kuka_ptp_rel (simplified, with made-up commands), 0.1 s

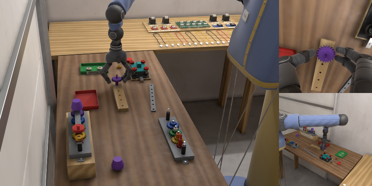R joints 100 48 -121 110 -65 -2 -39, 692 -314 49, 0 0 -100, -99 -17 0, 59, tips 0 -42 168, 15 39 168, -15 40 170. Torso joints 795. Base. Camera 884 1310 915, -17 -85 -50, -98 18 2

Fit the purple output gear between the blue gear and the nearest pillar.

GRIP(52.3)
SET_index({index_x 0.0, index_y -1.7, index_z -1.8})
SET_middle({middle_x 0.0, middle_y -1.8, middle_z -2.0})
